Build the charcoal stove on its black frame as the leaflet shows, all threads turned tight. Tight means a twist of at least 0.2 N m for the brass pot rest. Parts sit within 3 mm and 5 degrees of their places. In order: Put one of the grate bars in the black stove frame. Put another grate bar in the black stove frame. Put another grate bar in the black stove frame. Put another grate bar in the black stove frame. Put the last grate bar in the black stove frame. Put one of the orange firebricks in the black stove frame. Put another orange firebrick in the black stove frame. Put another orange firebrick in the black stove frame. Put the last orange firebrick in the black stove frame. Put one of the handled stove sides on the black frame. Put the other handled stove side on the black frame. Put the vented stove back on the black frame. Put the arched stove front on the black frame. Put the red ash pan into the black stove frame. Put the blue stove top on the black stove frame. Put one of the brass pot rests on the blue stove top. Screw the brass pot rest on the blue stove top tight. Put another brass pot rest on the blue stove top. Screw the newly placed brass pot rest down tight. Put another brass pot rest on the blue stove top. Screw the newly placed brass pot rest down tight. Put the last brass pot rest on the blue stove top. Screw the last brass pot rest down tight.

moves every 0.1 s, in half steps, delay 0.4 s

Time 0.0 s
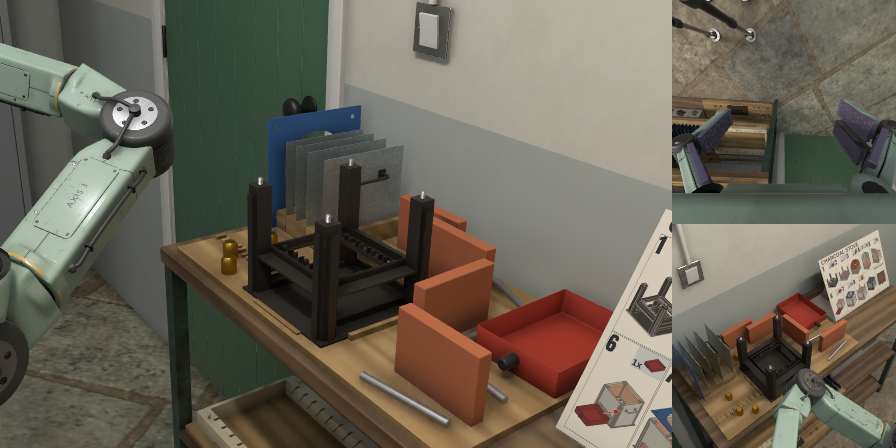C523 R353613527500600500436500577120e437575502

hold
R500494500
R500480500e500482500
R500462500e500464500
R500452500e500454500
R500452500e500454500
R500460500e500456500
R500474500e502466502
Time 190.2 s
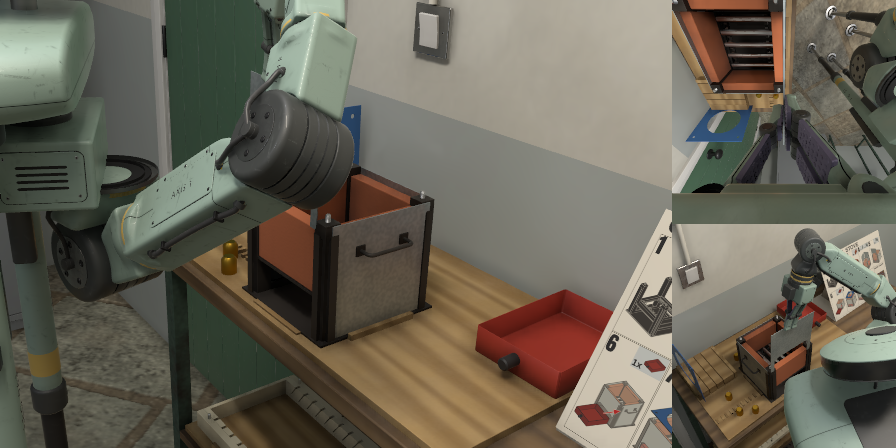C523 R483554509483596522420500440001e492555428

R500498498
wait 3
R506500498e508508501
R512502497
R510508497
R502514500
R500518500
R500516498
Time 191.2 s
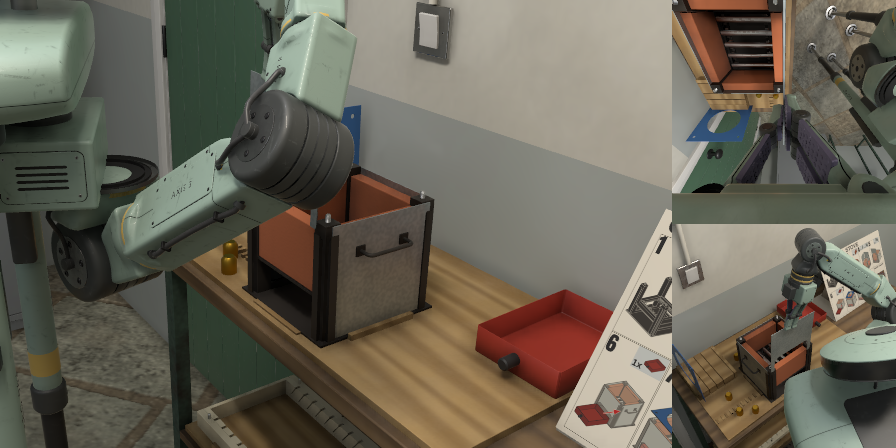C523 R484554509484596522420500440001e492555428

R502510496
R504502494
R500502498498500498500
R496504502498500496500
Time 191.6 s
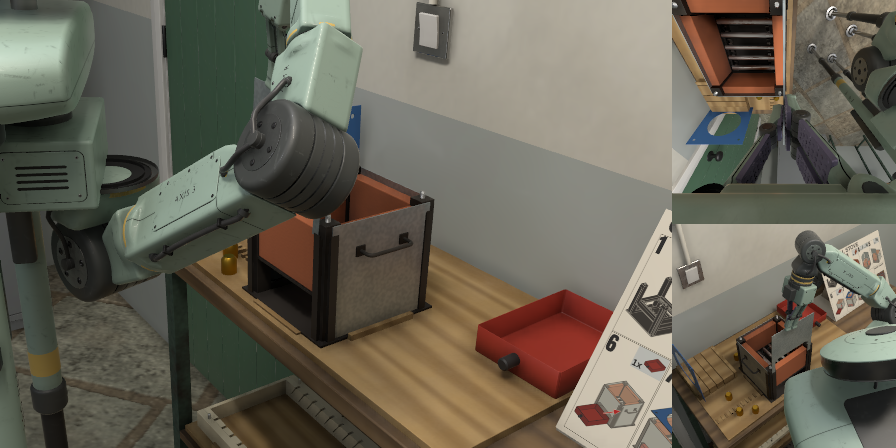C523 R485557508483596522420499440001e493557427

R492506507496500494500
R493506509494500494500
R494508506
R496510504
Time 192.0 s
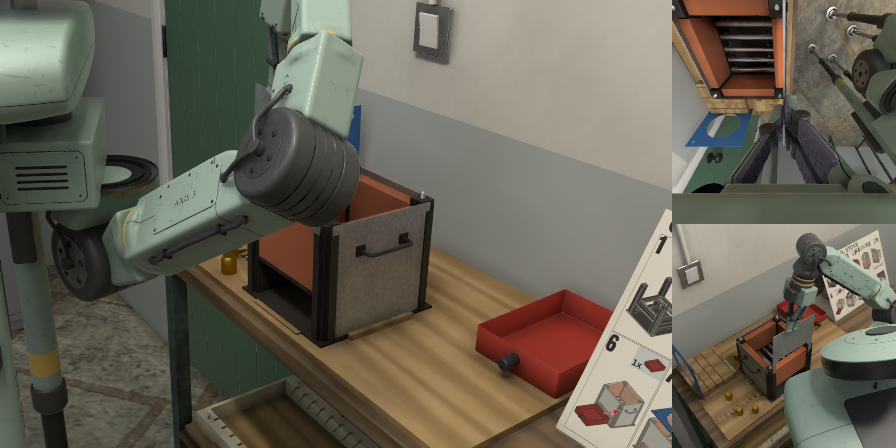C523 R485559508483596521420499440001e493558426

hold
hold
hold
R500524500
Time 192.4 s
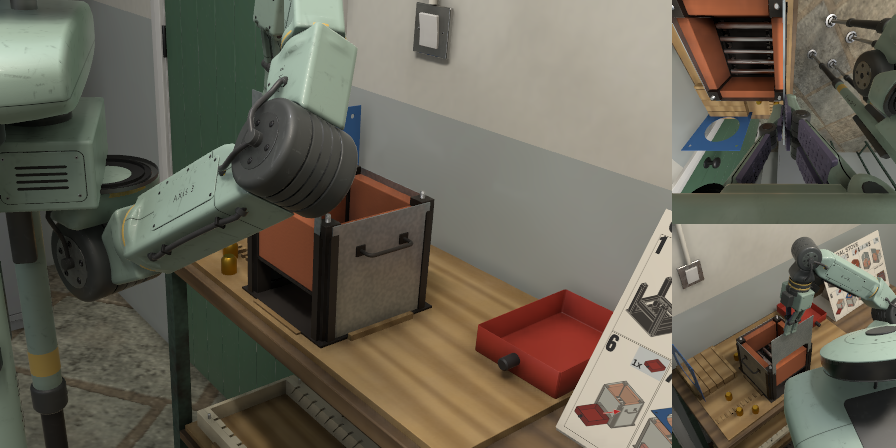C523 R484560509486597518420500440001e493557427

R498554500
R498578498e487526463
R498588500e483526459
R500594500e493538462
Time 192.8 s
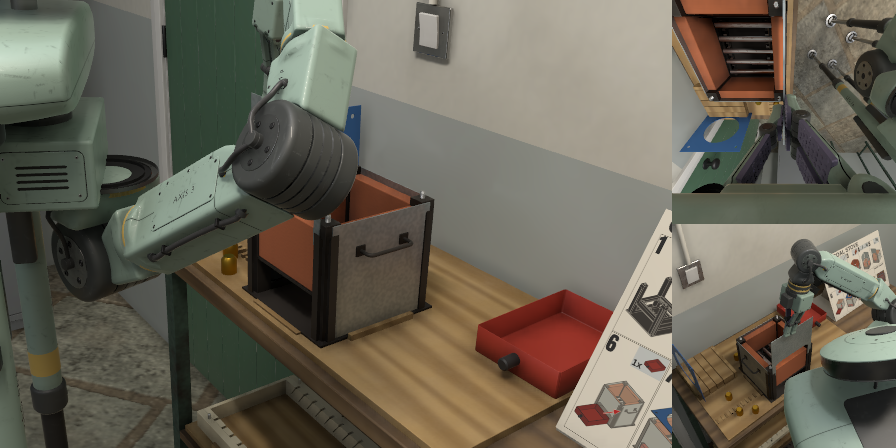C523 R483561509486597518420500440001e493557427

R502590500e506544476
R500576500
R500562500
R500544500
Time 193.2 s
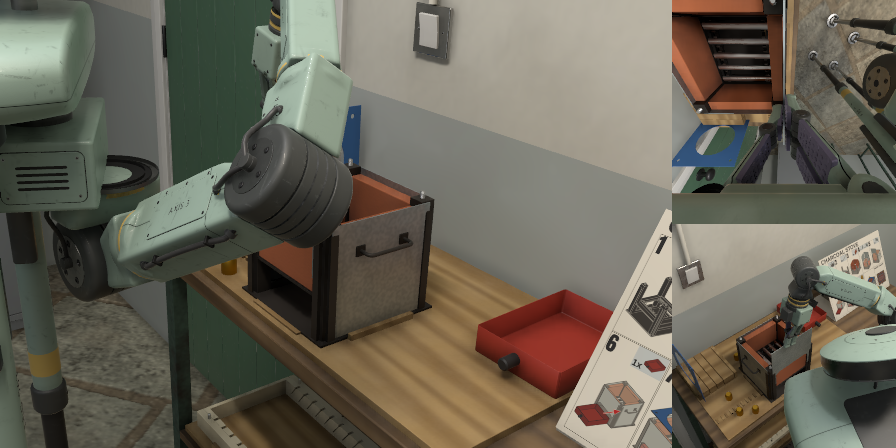C523 R483577509486597518420500440001e491562420

R500528500
R500514500
hold
hold
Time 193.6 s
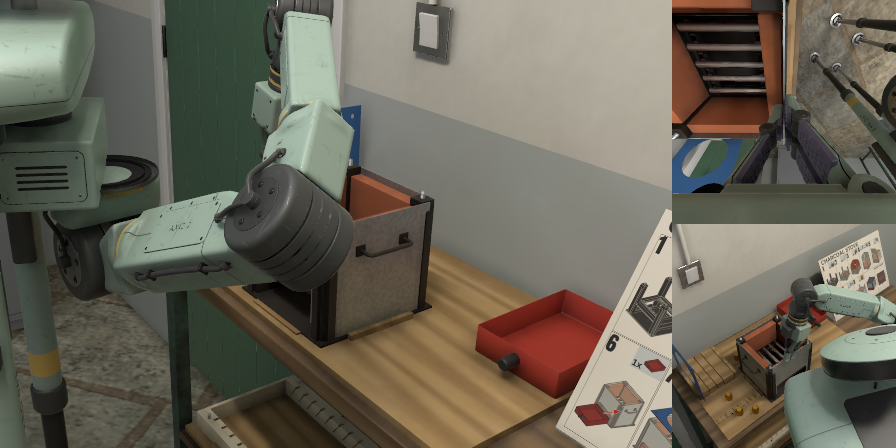C523 R483593509486597518420500440001e492571416

R500502500500500500510
R502500500500500500506
hold
hold
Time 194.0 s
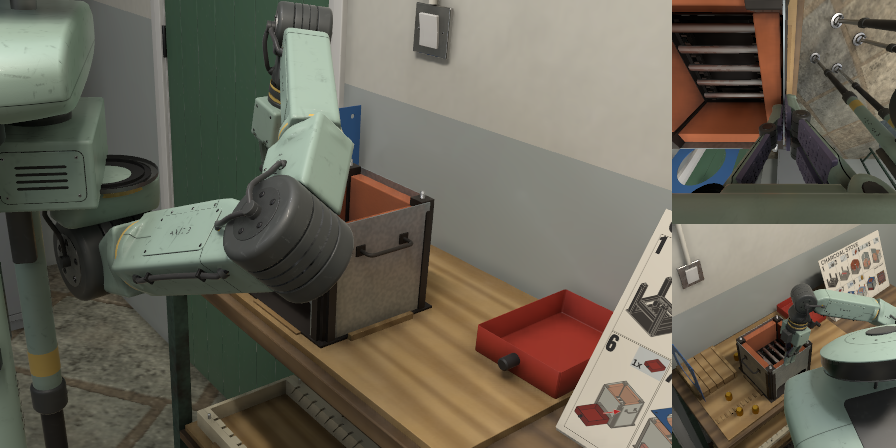C523 R483597509486597518420500440001e492572415

hold
hold
hold
R500472500
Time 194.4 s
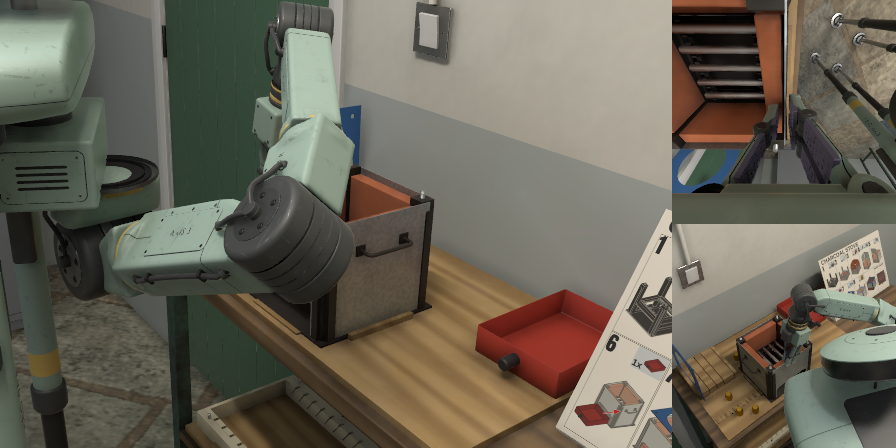C523 R483597509486597518420500440012e492572415

R500448500500498500512e501476516
R508444497500490498500e507482518
R518456493500482496500e513496517
R527472488502472494500
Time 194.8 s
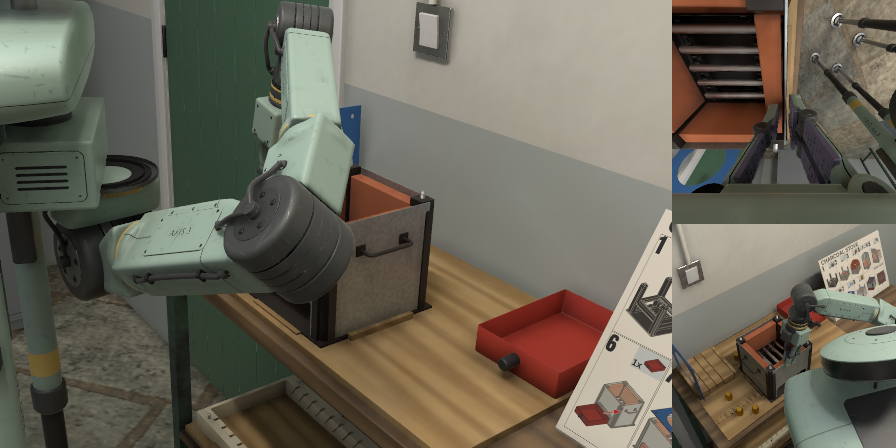C523 R483597509486597518420500440012e492572415

R533486488503466492500e510510505
R535492486503462492500e502502500
R535498486501462492500e494496494
R535502486501460492500e494498494
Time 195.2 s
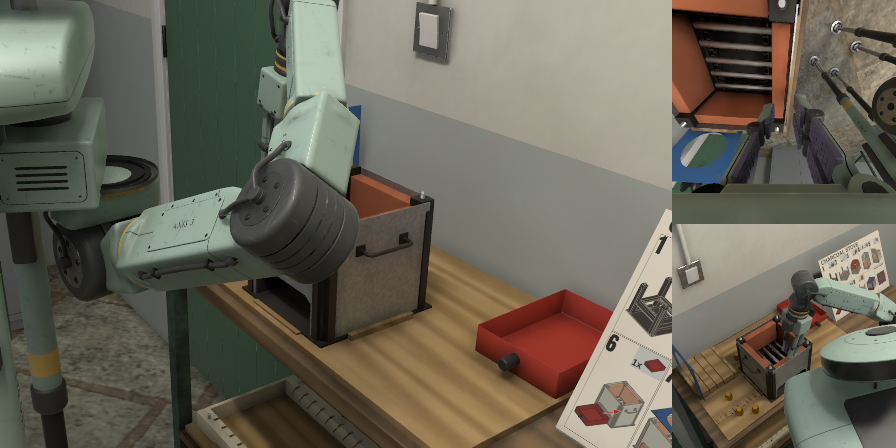C523 R486586508487598517426502433024e493569418

R535504486501460490500e494498494
R535502486501462492500e496500494
R535504486501462492500e491498493
R537506485503462492500e493502492
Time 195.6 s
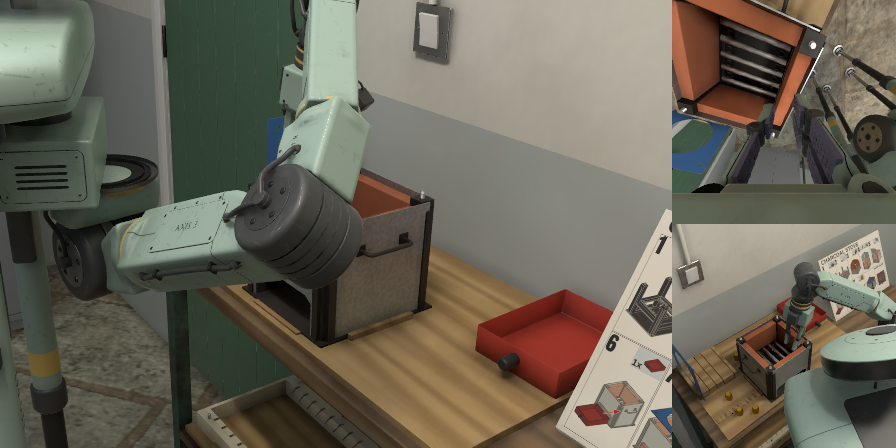C523 R493585505487598516447507415024e494570418

R535506486501462492500e491498493
R535506486501460492500e494496494
R535506486501460492500e492494495
R533506484501462492500e494496496
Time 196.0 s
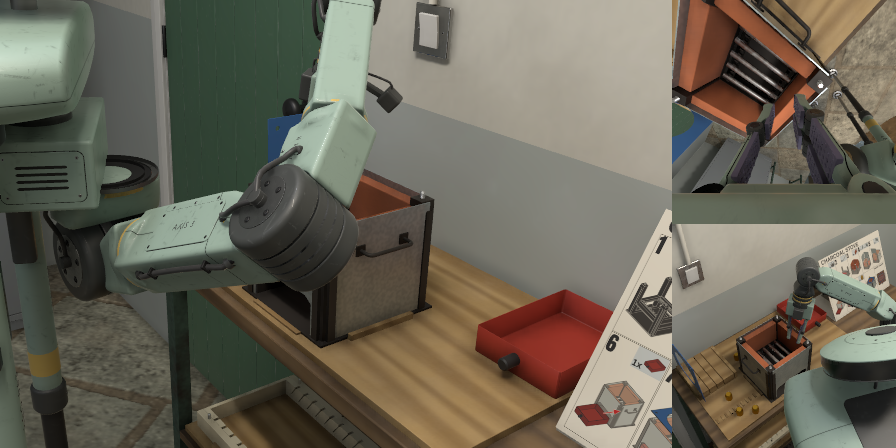C523 R501586502489598514474511404024e493570417

R535506484501462492500e492494497
R535506486502460494500e494494496
R535508486502460494500e492492497
R535508486501460492500e494496496
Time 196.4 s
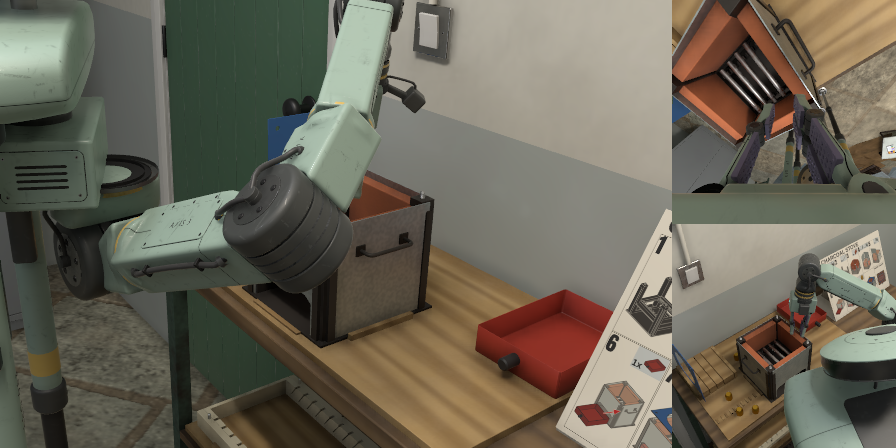C523 R508587499490599513503513401024e492570416

R533508486501462492500e502506500
R535510484500462494500e500500500
R535512484500460494500e500502498
R535510486500462494500e502504500
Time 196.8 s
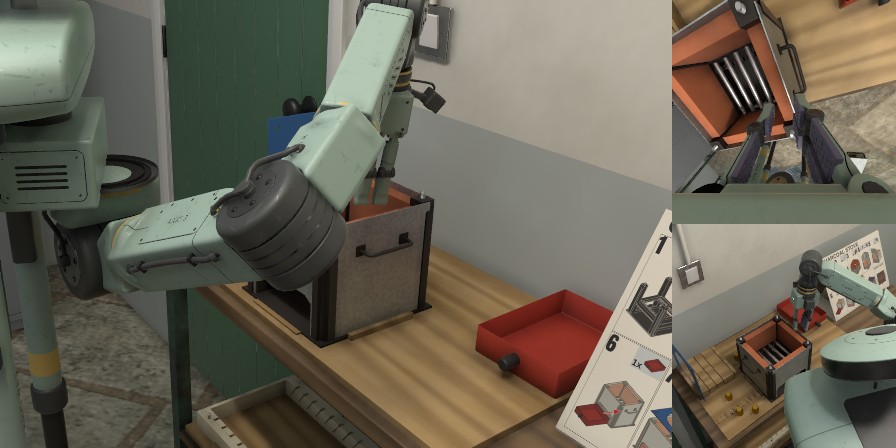C523 R515588496491599511531513406024e490569415

R533512486502462494500e498498498
R535514486502462494500e500502498
R531514484500464494500e500502498
R519510491500476496500e500502500
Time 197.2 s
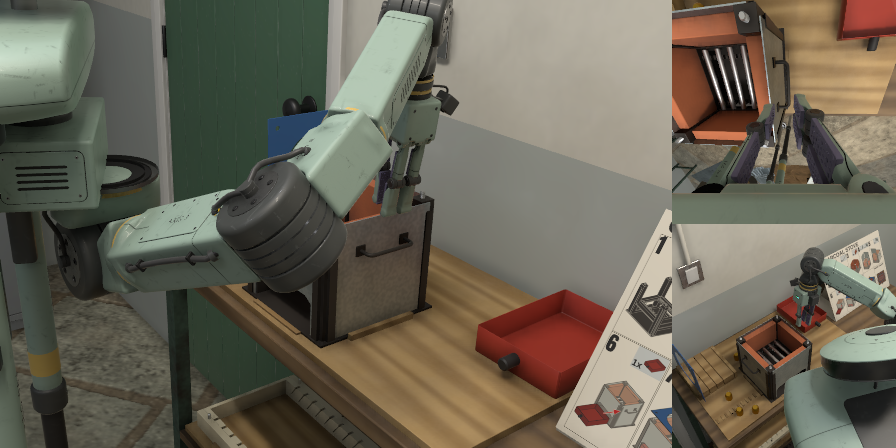C523 R523590493493599509557512419024e490569415

hold
hold
hold
R516508493500484498500e502502500
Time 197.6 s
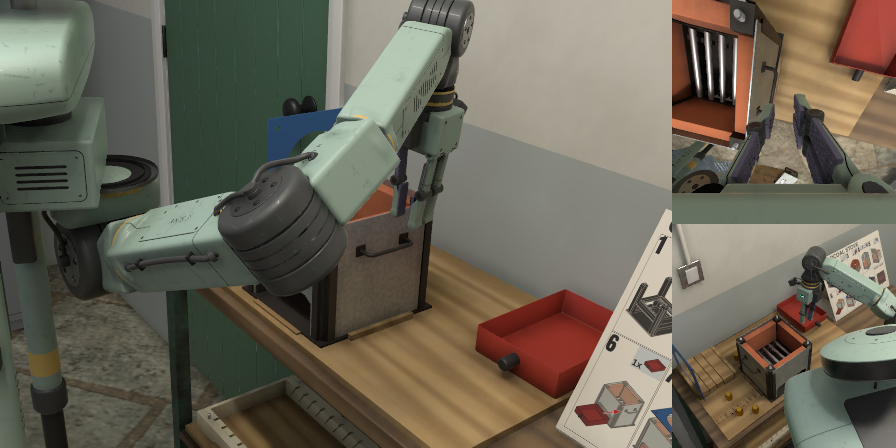C523 R530593490494600508577510437024e491570415

R529514486500468496500e498496500
R537518483500460496500e502504500
R535520486500460496500e508512501
R535522486500460494500e504504502
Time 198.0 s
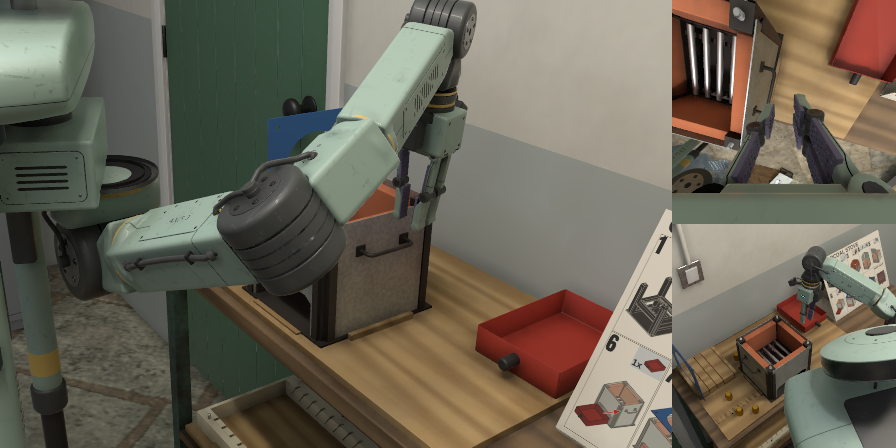C523 R530593490494600508579509439024e491570414

R535522486500462494500e500500500
R535520484500462494500e506510502
R535522484498460496500e512518503
R535524484498460496500e504502504
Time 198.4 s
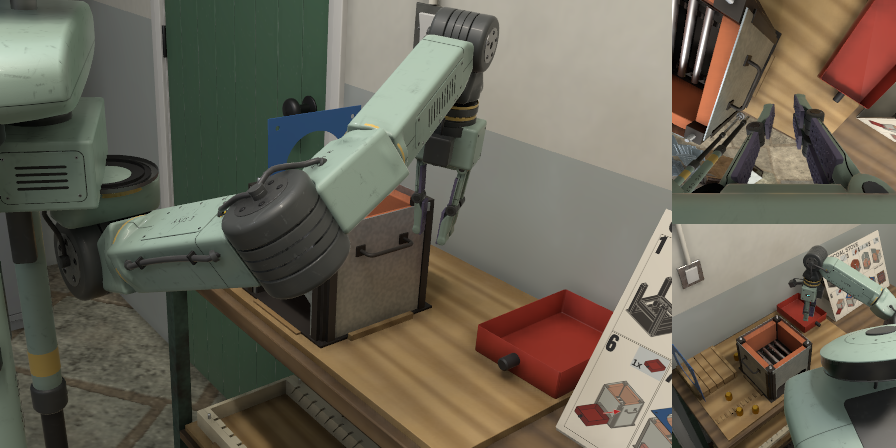C523 R537597486495600506593507464024e492571415

R535524486498460496500e502496504
R535526486500460496500e506508502
R535528486500460496500e512520501
R535530484498462496500e510518501
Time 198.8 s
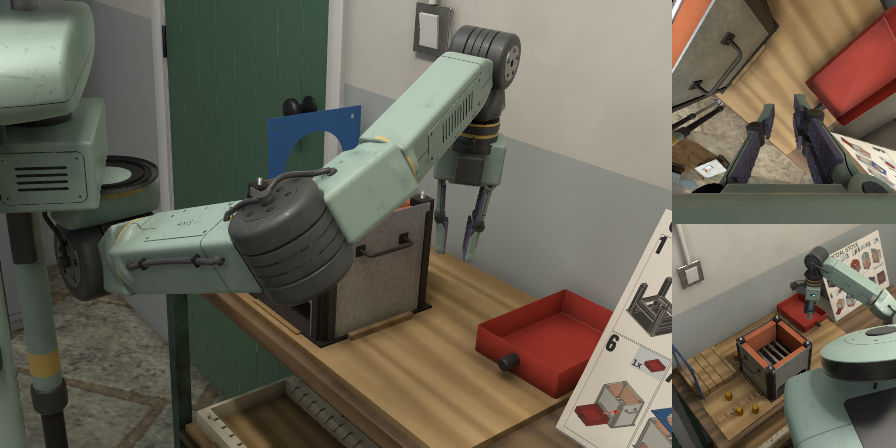C523 R545602483496600504600504492024e493573415

R533530484498460496500e504500504
R535532486498460496500e504502504
R535536486498460496500e508512503
R533542486498464498500e512526501
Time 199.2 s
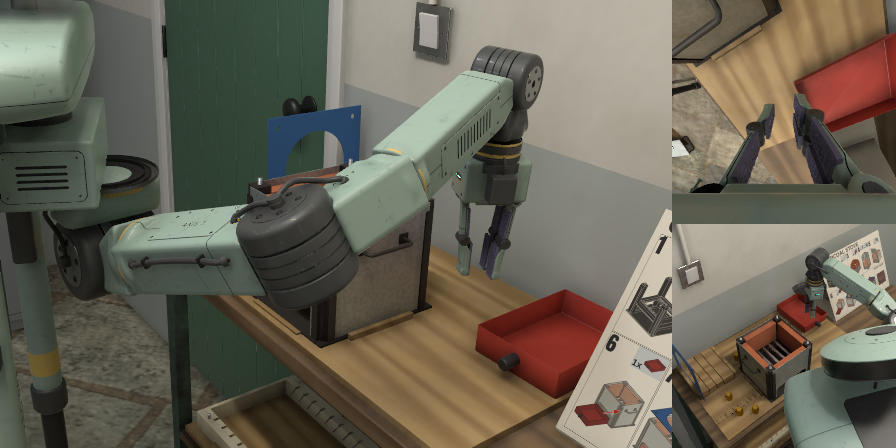C523 R552608480498600503598502521024e494574416

R529544488498466498500
R520540493500476498500
R510534495500488498500
R504520496
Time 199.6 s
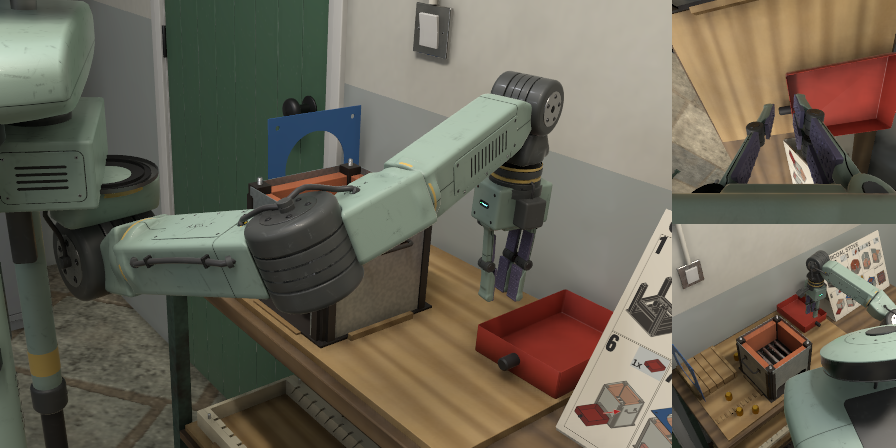C523 R560615477499600501588501548024e496576417

hold
R500500500500500500500
hold
hold
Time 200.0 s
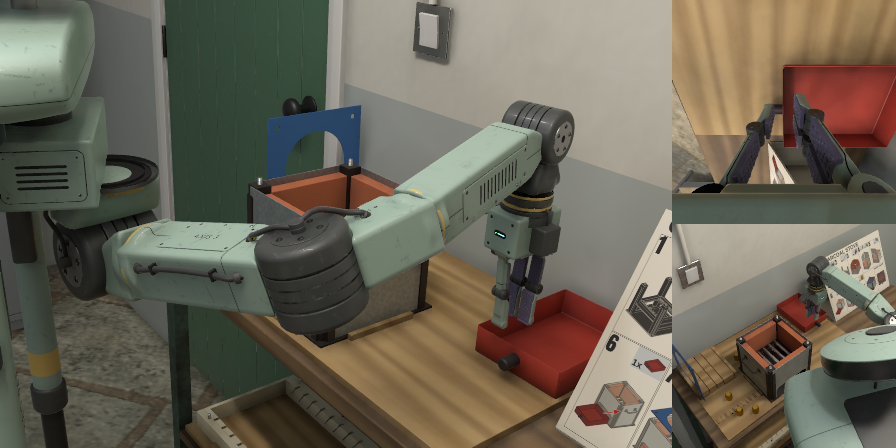C523 R563623475500600500580500560024e498582416

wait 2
R500524500
R500548502
R500564500
R498562500
R498550500500500498500
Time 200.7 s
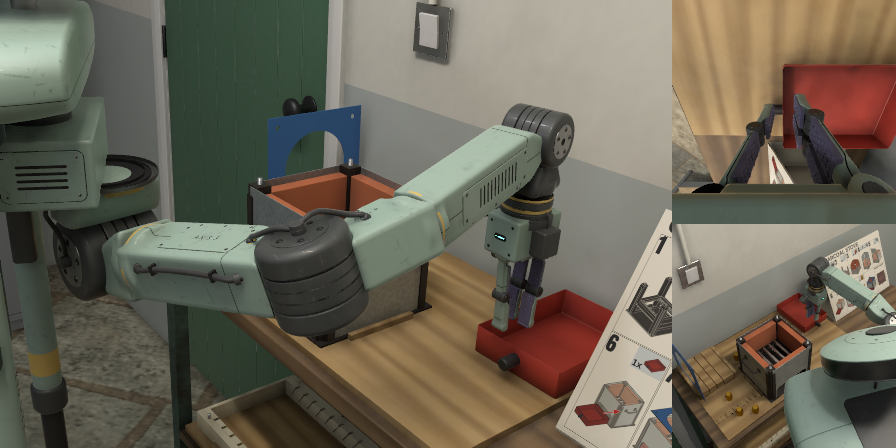C523 R563624475500600500580500560024e498582416

R500534502
R500516500
hold
hold
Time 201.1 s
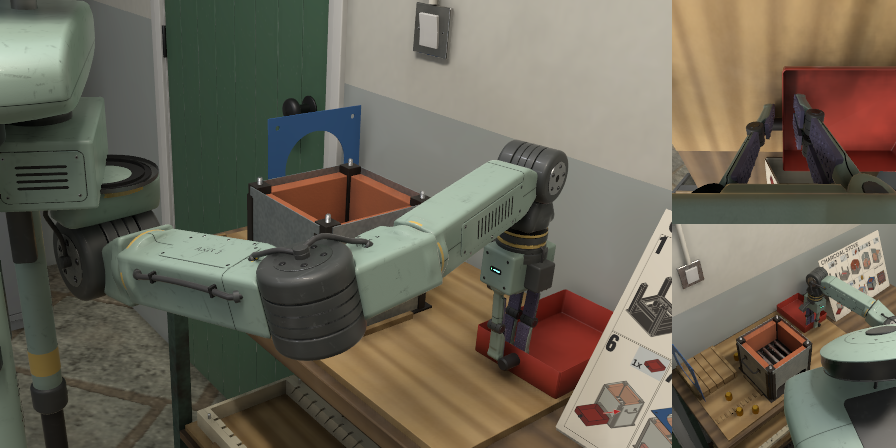C523 R563636475500600500580500560024e498588414

R500502500500500500476
hold
hold
hold
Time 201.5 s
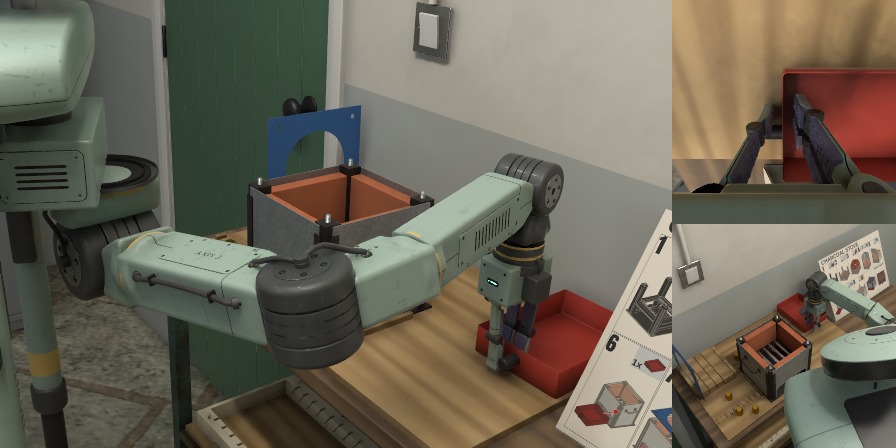C523 R563639475501600500580499560024e498590414

hold
hold
hold
hold
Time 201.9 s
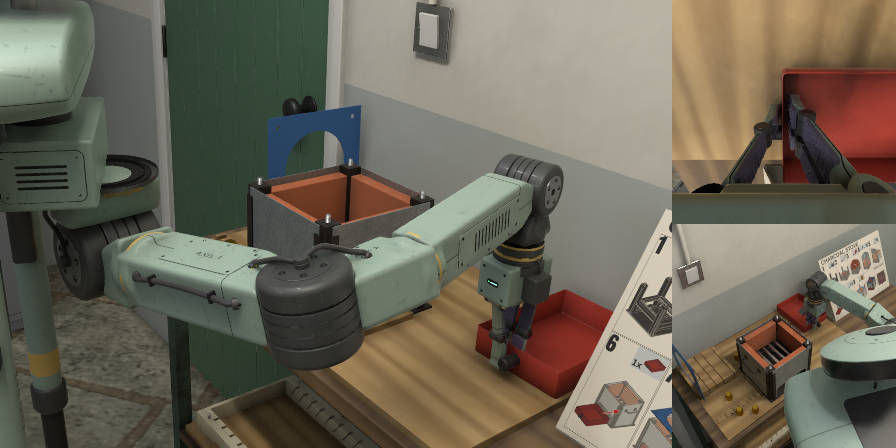C523 R563640475501600500580499560006e498590414

hold
hold
R500474500
R498448500
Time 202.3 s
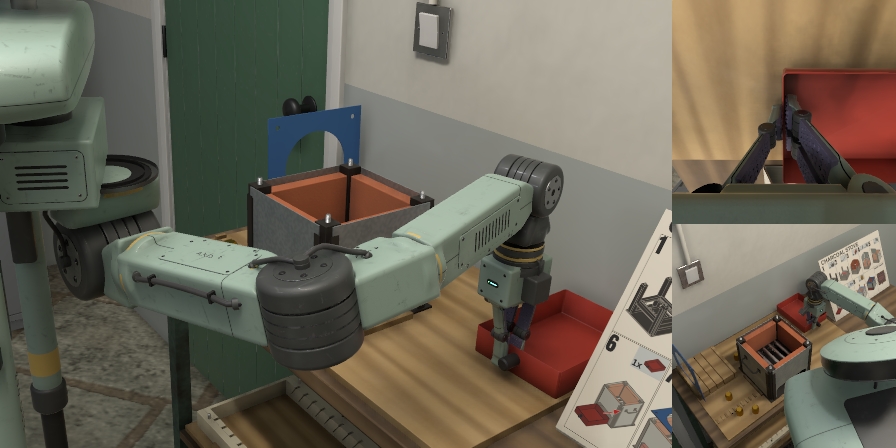C523 R563640475500600500580500560002e498590414

R492422495500498500500
R481404491
R471398484502496498500
R462396478502496498500
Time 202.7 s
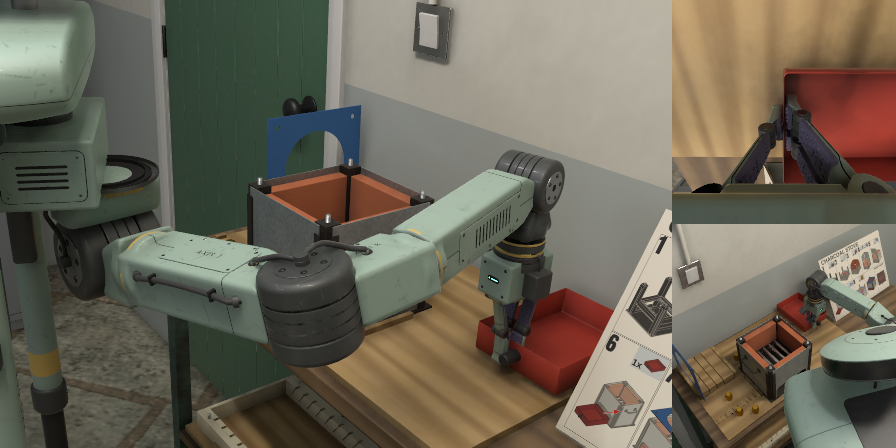C523 R563637475500600500580500560002e498589414

R460400477500496498500
R460400479500494498500
R463396480
R463400480502496498500
